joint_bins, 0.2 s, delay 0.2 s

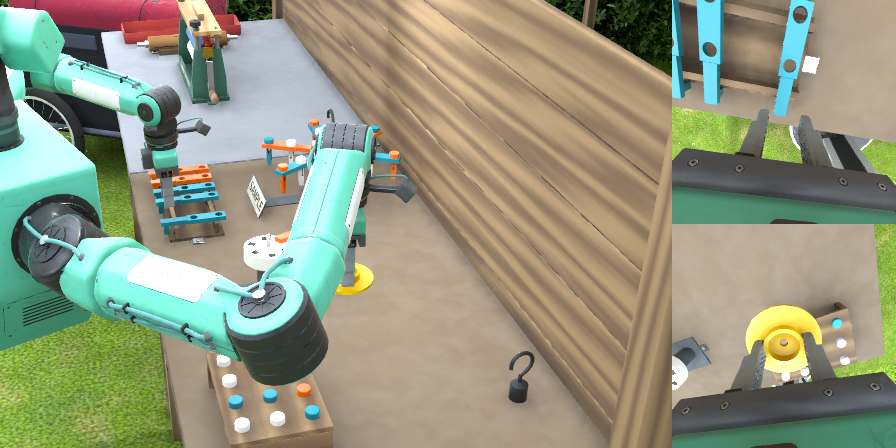R joints 132 76 -113 121 -74 99 -106, 438 -393 259, 2 0 -100, -50 -87 -1, 42. L joints 93 62 -97 128 88 -85 47, 448 262 102, 1 -1 -100, -33 -94 1, 34. Torso joints 590. Base. Camera -304 -1392 1038, 51 71 -49, 81 -58 1

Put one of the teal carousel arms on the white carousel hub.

128 128 128 128 128 128 128 75 123 128 126 127 122 132 128 78 128 128 128 128
